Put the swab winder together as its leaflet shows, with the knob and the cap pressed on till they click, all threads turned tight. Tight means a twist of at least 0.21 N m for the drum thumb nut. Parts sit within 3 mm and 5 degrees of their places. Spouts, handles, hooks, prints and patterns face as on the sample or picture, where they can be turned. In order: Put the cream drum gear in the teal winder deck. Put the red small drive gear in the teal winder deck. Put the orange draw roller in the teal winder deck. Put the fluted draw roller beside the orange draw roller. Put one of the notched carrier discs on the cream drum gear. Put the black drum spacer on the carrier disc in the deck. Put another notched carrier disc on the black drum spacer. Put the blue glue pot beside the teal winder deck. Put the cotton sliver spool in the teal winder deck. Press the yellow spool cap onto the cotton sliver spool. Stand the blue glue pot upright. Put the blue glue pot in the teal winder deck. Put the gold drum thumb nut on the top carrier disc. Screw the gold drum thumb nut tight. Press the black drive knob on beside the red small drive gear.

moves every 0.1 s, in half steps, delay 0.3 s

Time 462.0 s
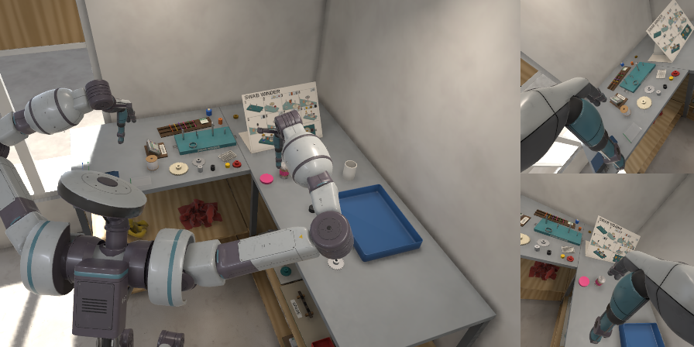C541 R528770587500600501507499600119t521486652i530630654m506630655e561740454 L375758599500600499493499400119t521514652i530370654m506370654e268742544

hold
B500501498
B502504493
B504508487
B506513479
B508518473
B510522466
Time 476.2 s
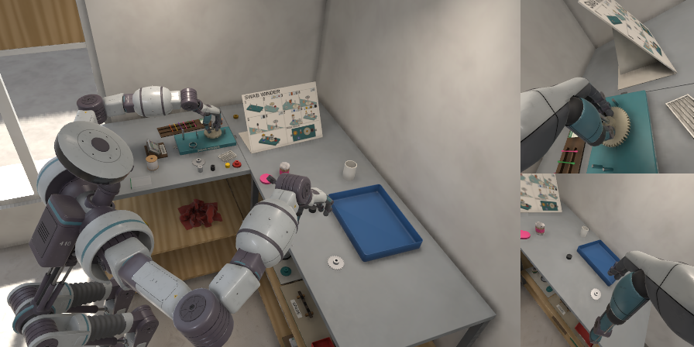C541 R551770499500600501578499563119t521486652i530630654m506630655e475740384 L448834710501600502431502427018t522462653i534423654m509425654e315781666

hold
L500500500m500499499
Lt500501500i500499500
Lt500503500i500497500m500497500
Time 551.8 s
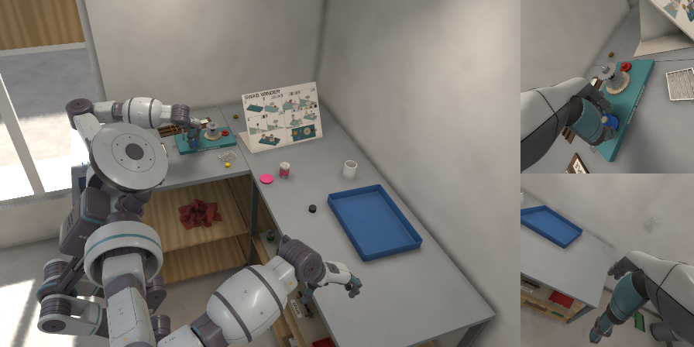C541 R559770425501600500596499528119t521486652i530630654m506630655e444739349 L424835685488599501473498404025t522463653i534418654m509418654e307780655

hold
L500506500
hold
hold
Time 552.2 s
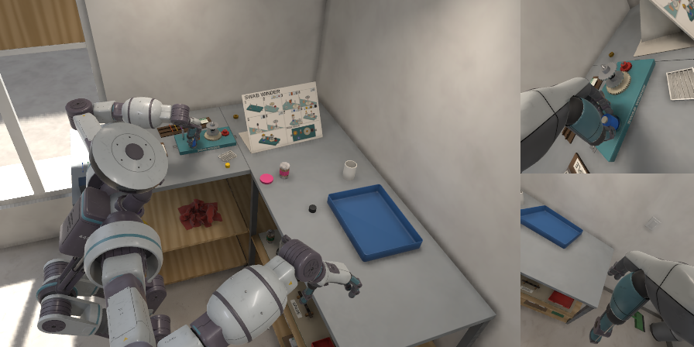C541 R559770425501600500596499528119t521486652i530630654m506630655e444739349 L424834685488599501473498404025t522463653i534418654m509419654e307780655

L502504503
L504502502
L504502499
L503500498
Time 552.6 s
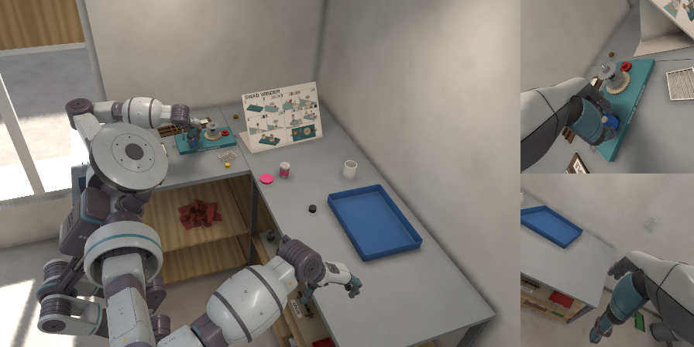C541 R559770425501600500596499528119t521486652i530630654m506630655e444739349 L424835685488599501473498404025t522463653i534418654m509419654e307780655

L502500496
L500502497
L500504497
L502506499
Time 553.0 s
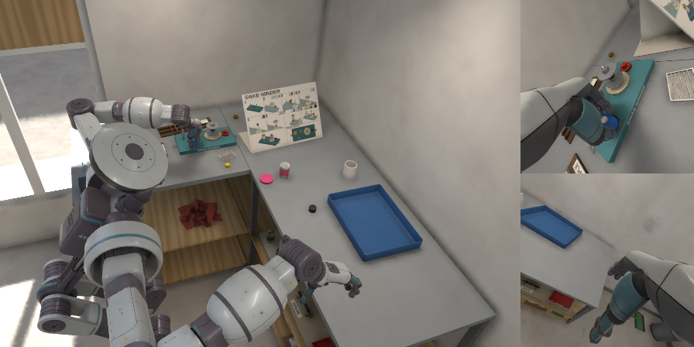C541 R559770425501600500596499528119t521486652i530630654m506630655e444739349 L425835685488599501473498404025t521463653i534418654m509418654e308780655

L500506500
L500506500
hold
hold
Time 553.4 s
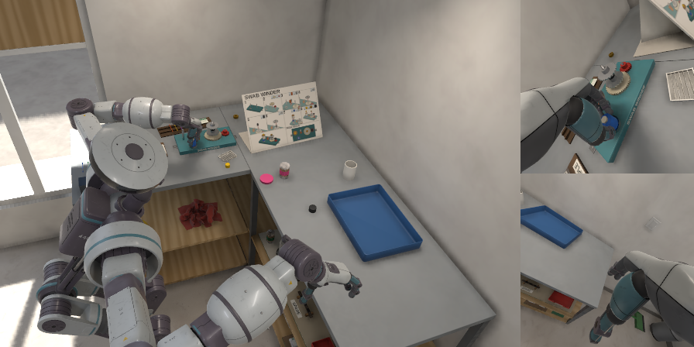C541 R559770425501600500596499528119t521486652i530630654m506630655e444739349 L425835685488599501473498404025t521463653i534418654m509418654e308780655

L500504500
hold
L502506499
hold
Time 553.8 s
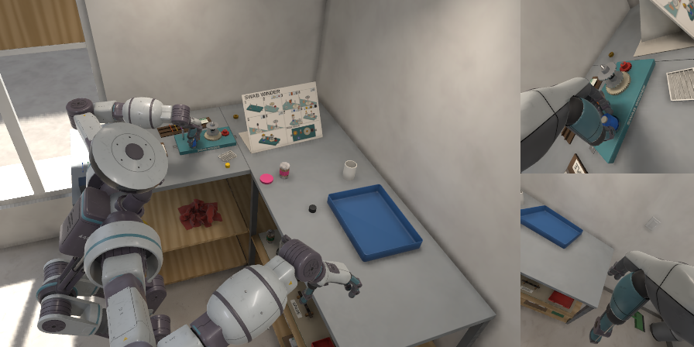C541 R559770425501600500596499528119t521486652i530630654m506630655e444739349 L425835685488599501473498404025t521463653i534418654m509418654e308779655

L500502500
L500502500
L500504500
L500504500501500502500
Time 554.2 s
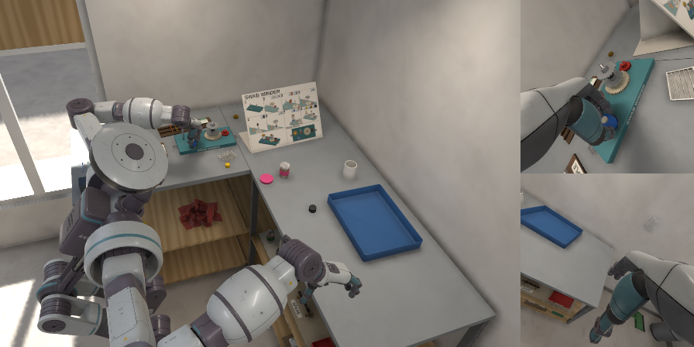C541 R559770425501600500596499528119t521486652i530630654m506630655e444739349 L425836685488599501473498404025t521463653i534418654m509418654e308779655

L500506500
L500504500
L498506501
hold
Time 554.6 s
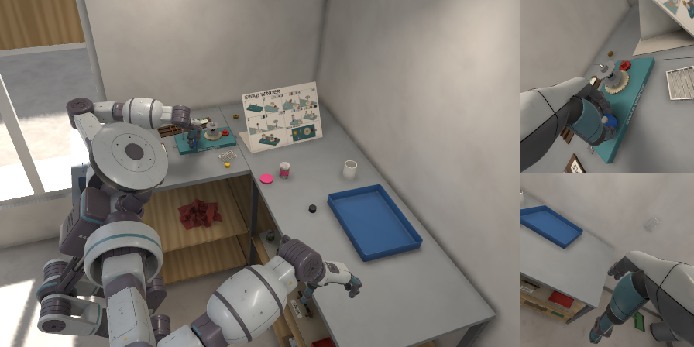C541 R559770425501600500596499528119t521486652i530630654m506630655e444739349 L425837685488599501473498404025t522463653i534418654m509418654e308779655

L498506501
hold
L500506500500500500500
hold
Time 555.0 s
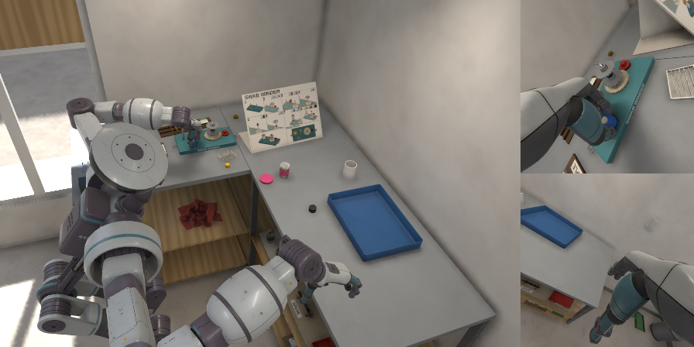C541 R559770425501600500596499528119t521486652i530630654m506630655e444739349 L425837685488599502473498404025t522464653i534419654m508419654e308779655

L498506501503500500500
hold
L501500502498500501500
L501500502497500500500
hold
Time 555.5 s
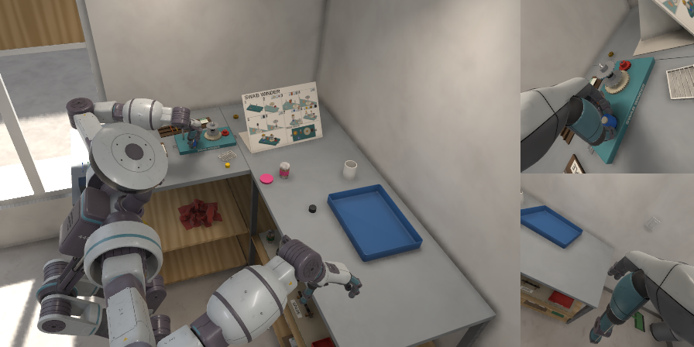C541 R559770425501600500596499528119t521486652i530630654m506630655e444739349 L425837685488599504473500404025t522464653i534419654m508419654e308779655

hold
hold
L500502500t502491498i499504499m500503499
L500498500t501497500i500501500m500501500
